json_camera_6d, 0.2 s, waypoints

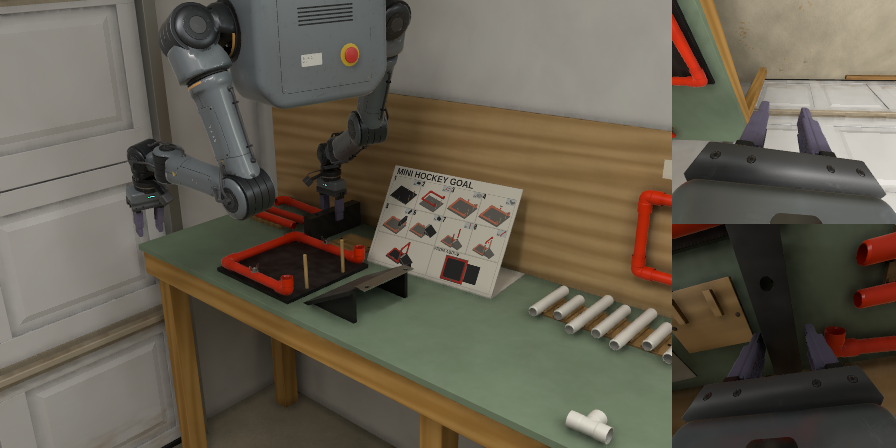R -12 -33 2350, 4 93 35, -68 -24 69, 56. L -478 10 1820, -10 83 54, -83 23 -51, 41. Base. Camera 873, -4 -93 -36
{"right": {"position": [-0.012, -0.033, 2.350], "rotation": [-0.733, 0.267, -0.626, -0.679, -0.235, 0.695], "gripper": 0.056}, "left": {"position": [-0.478, 0.010, 1.820], "rotation": [0.548, 0.502, -0.669, -0.830, 0.232, -0.507], "gripper": 0.041}, "base": [0.000, 0.000, 0.000]}

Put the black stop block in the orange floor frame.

{"right": {"position": [-0.012, -0.033, 2.350], "rotation": [-0.732, 0.275, -0.623, -0.679, -0.233, 0.696], "gripper": 0.016}, "left": {"position": [-0.478, 0.010, 1.820], "rotation": [0.548, 0.502, -0.669, -0.830, 0.232, -0.507], "gripper": 0.041}, "base": [0.000, 0.000, 0.000]}
